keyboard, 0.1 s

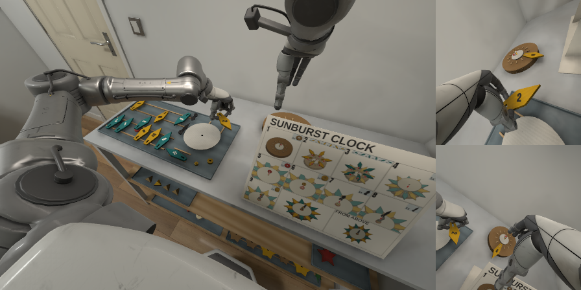R 161 221 373, 0 100 0, 44 0 90, 104, tips 9 -10 133, 25 112 135, 7 113 135, -11 113 131. L 15 435 526, 0 100 0, -89 -1 -46, 13, tips 16 -30 122, 18 -70 124, 7 -48 70, -11 -45 62. Base. Head 26 49. Camera 1402, 0 76 65, 100 0 0

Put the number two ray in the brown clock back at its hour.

L> x13 B -1 10 -2.4
